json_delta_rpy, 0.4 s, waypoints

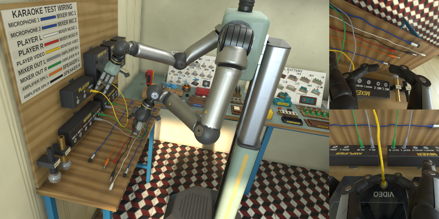R 690 60 296, 39 2 -92, -14 99 -4, 1, tips 0 -12 128, 23 90 139, 0 7 130, -23 94 137. L 461 231 153, 37 16 -92, -40 92 0, 19, tips 0 19 129, 23 -103 129, 0 -18 131, -23 -103 129. Base. Camera 129 1147 821, 17 -86 -48, -96 -25 9

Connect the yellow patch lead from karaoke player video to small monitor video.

{"right": {"position": {"x": 7.0, "y": -0.3, "z": 1.8}, "rotation": {"roll": 0.1, "pitch": 0.0, "yaw": 0.0}, "grip": 0.00, "thumb": {"thumb_x": 0.0, "thumb_y": 12.9, "thumb_z": -8.0}, "index": {"index_x": 0.0, "index_y": -2.3, "index_z": 1.7}, "middle": {"middle_x": 0.0, "middle_y": -20.3, "middle_z": -14.4}, "ring": {"ring_x": 0.0, "ring_y": -10.9, "ring_z": 7.1}}, "left": {"position": {"x": 0.1, "y": 0.1, "z": -0.1}, "thumb": {"thumb_x": 0.0, "thumb_y": -0.1, "thumb_z": 0.2}, "index": {"index_x": 0.0, "index_y": -0.1, "index_z": -0.1}, "middle": {"middle_x": 0.0, "middle_y": 0.1, "middle_z": 0.1}, "ring": {"ring_x": 0.0, "ring_y": -0.3, "ring_z": -0.3}}}
